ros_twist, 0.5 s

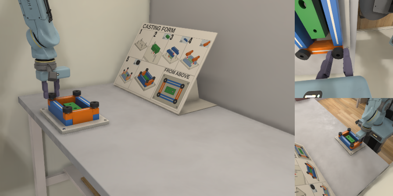R 393 133 72, 0 0 -100, -99 -11 0, 27. Camera 87 -837 390, 57 76 -31, 81 -59 4

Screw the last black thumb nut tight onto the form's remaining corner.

twist: {linear: {x: 0.015, y: 0.024, z: 0.001}, angular: {x: 0.00, y: 0.00, z: -2.25}}
gripper: {position: 0.000}
